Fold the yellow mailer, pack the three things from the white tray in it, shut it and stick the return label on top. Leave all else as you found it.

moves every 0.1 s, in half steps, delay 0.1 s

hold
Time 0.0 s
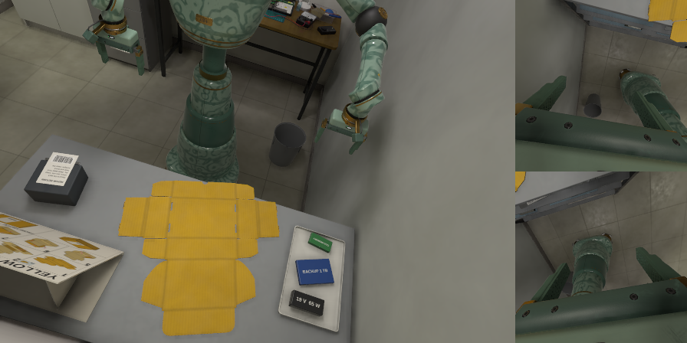C554 R422663447500600501404500527110e368591492 L597672401500600501404500526110e609601470

R500498500 L500498500
hold
Re498504500 Le504504500
Re496510500 Le506506502
R500498502e496512500 L500498502e508508502
Re494510498 Le510508502
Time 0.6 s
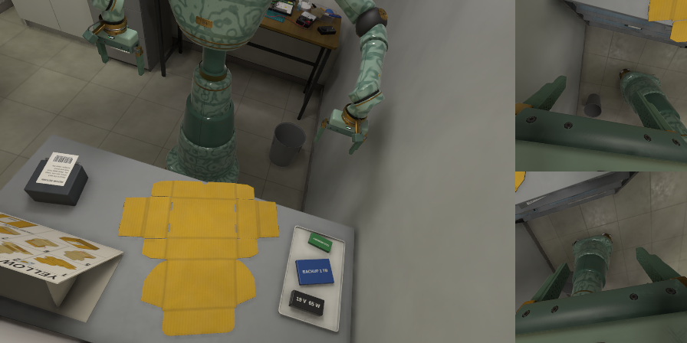C554 R422663447500600501404500527110e368592492 L597672401500600501404500527110e610602470

Re494512498 Le510510500
Re494516498 L500498500e510512500
Re494518498 Le510514500
Re494520496 Le510516500
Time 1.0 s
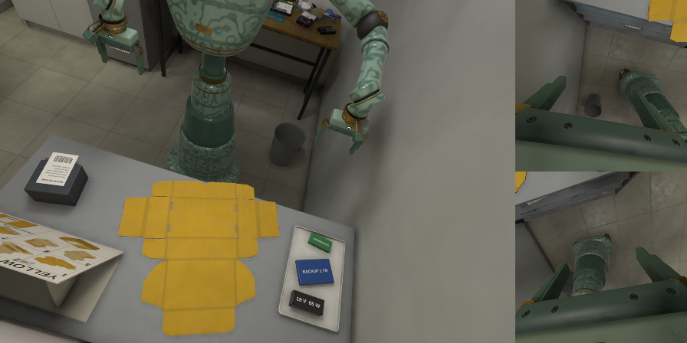C554 R422663447500600500404500527110e367595492 L597672401500600501404500526110e612604470

Re494520496 Le510514500
Re494520496 L498498502e510514500
R500498502e494520496 Le510514500
Re494520496 Le510516500
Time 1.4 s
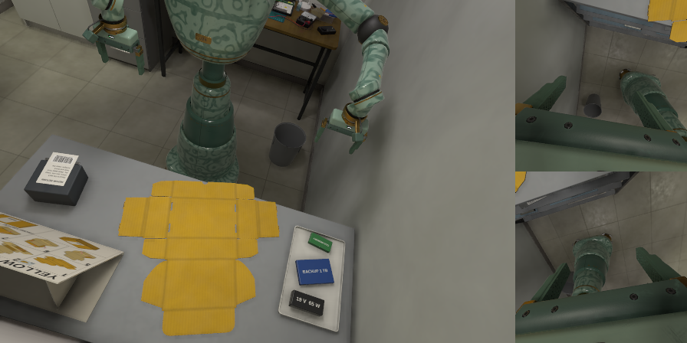C554 R422662447500600500404500527110e365599491 L597672401500600501404500527110e614607470

Re494522496 Le508516500
Re496522496 Le508514500
Re496520494 Le506514500
Re496520494 Le506514500
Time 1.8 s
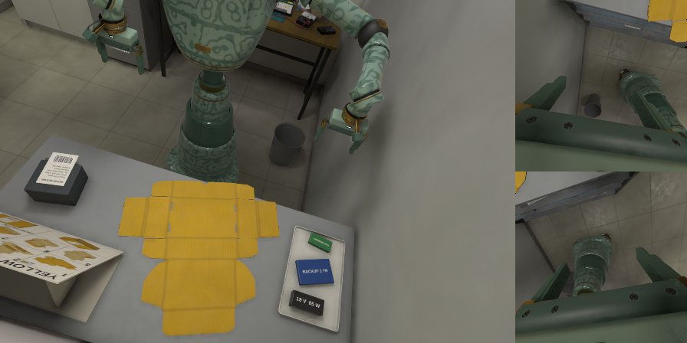C554 R422662447500600500404500527110e364604491 L597672401500600501404500526110e616610470

Re496522494 Le506514500
R500500502e496522494 Le506514500
Re498520494 L500500502e504514500
Re498516494 Le504512500
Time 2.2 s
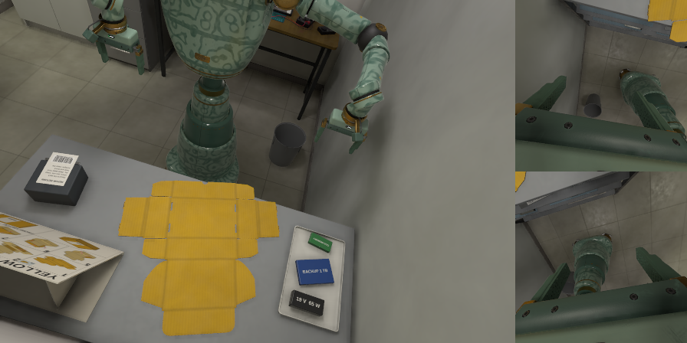C554 R422663447500600500404500527110e363608489 L597672401500600501404500526110e617613470

hold
R500502502e500514496 L500502500e502508500
Re500512496 Le500508500
R500504502
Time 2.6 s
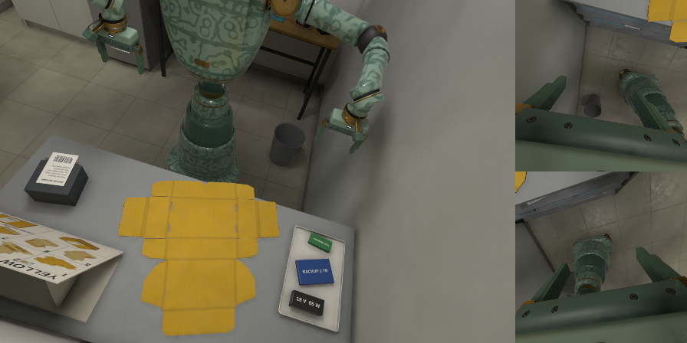C554 R422662447500600500404500527110e363611489 L597671401500600501404500526110e618615470

Re500504498 Le500502500
hold
hold
hold
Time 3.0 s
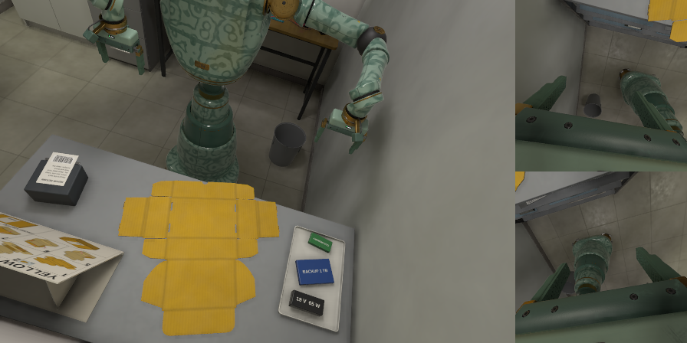C554 R422663447500600501404500527110e363613488 L597672401500600501404500526110e618616470

hold
L500502502
L494510504502500500500
L482528510504500498500
L464552517508500496500
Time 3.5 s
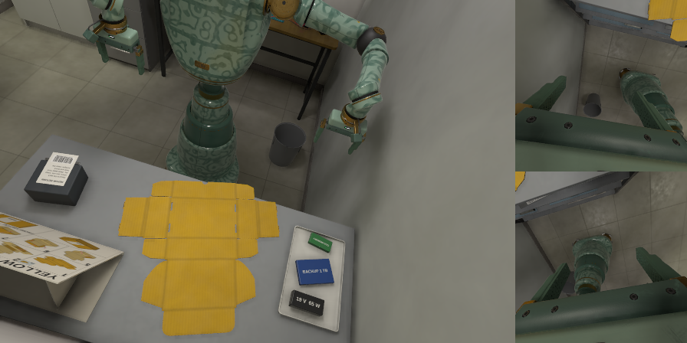C554 R422663447500600501404500527110e363613488 L596673401500600501404499526110e618616470

R500500500 L443574525512500494500
L421588532512502490500e474588481
L399592534508502488500e461600477
L377588535502504490500e447606475
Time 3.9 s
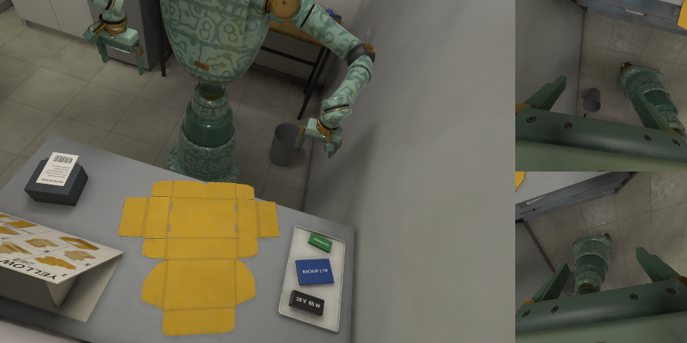C554 R422663447500600501404500527110e363613488 L582690407506599509404503527110e614629466

L355576531494506490500e433606474
L341560532486508492500e419604472
L331536528478508499500e411596474
L331514526474506505500e405586478
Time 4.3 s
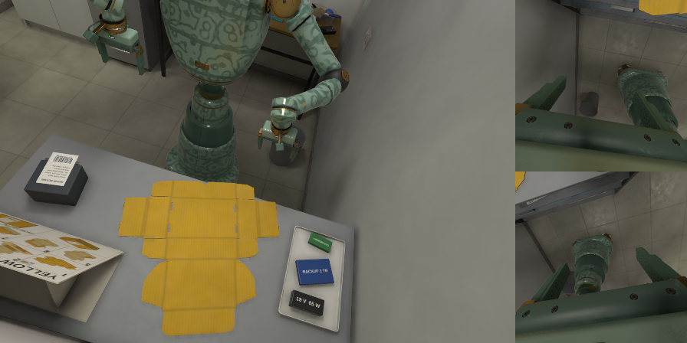C554 R422663447500600501404500527110e363613488 L551704414513599503406512531110e601651461

L338492524470502509500e404572482
L354478523470500513500e410556488
L378470521474500515500e422542494
L406470518478500514500e438530497
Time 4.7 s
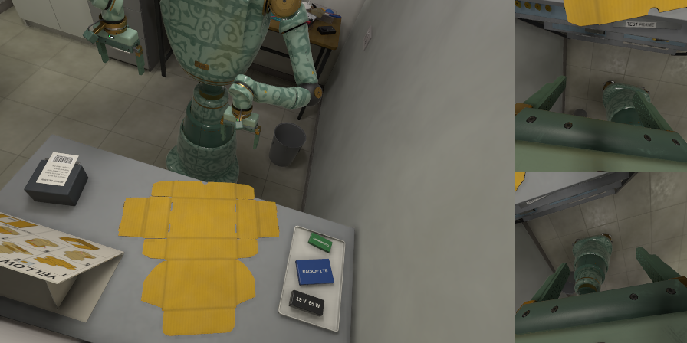C554 R422663447500600501404500527110e363613488 L522703418508598484406513531110e581667456

L438476513484498510500e460520499
L470488509492498506500
L490496502
hold
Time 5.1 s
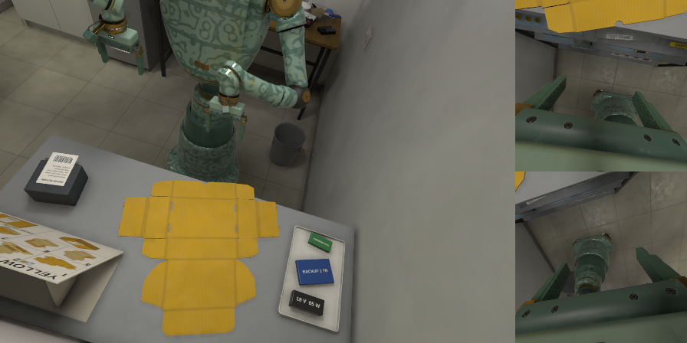C554 R422663447500600501404500527110e363613488 L507698420501596472405509528110e571671456

hold
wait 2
R504502502500502496500
R512508506502504492500
R522514509504508486500e496510506
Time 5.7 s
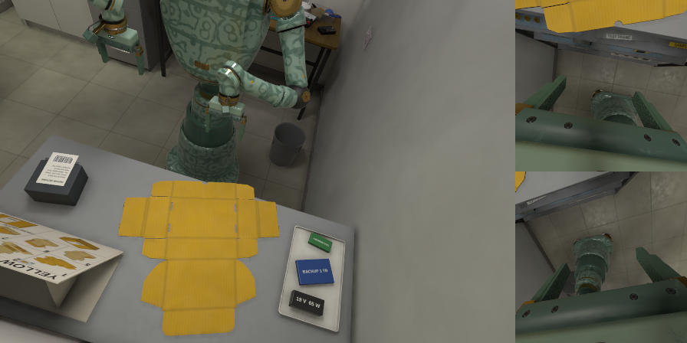C554 R422663447501600501404501527110e363613488 L507698420501596472405509528110e571671456

R532518513506514480500e496514508
R540518517507518472500e494524514
R550518521509524466500e490530520
R561516523513530460500e491532522
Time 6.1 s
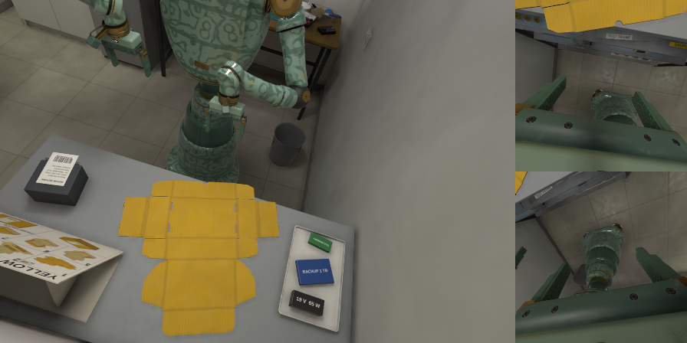C554 R429666450515599504408513536110e362617490 L507698420501596472405509528110e571671456

R569510524519538452500e489534528
R575502524525544447500e489538532
R579490522531552443500e489540536
R578478516539560439500e489538540
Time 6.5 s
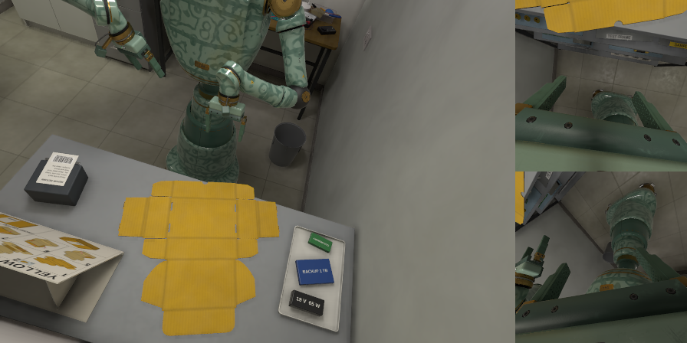C554 R443669455548588508429533562110e360624495 L507698420501596472405509528110e571671456

R570466506549566435500e489538546
R558456493556570433500e489538550
R542450479564576431500e491536554
R521450466570578430500e491532556
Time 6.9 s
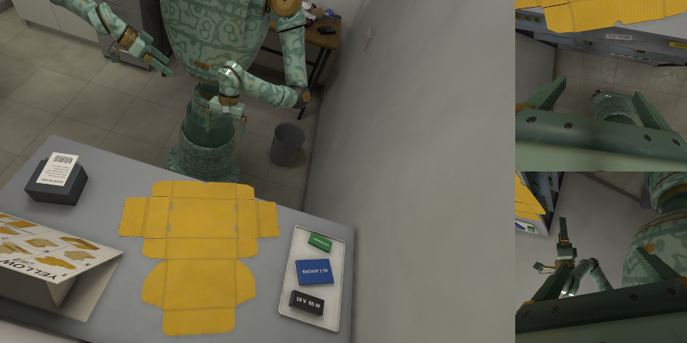C554 R457662456583556501482526595110e358631504 L507698420501596472405509528110e571671456

R499456450576580430500e493526556
R475470441580580432500
R451488435582582432500
R431510436583580434500
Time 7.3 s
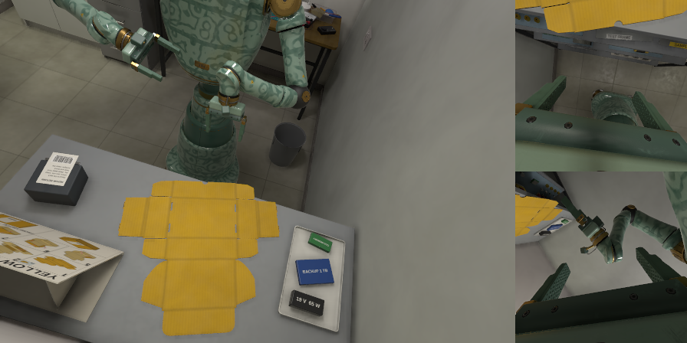C554 R458654446593519468537467587110e356637515 L507698420501596472405509528110e571671456

R415530442581578436500
R405548454577578440500
R399566470573576444500
R398576486565572451500e499500540
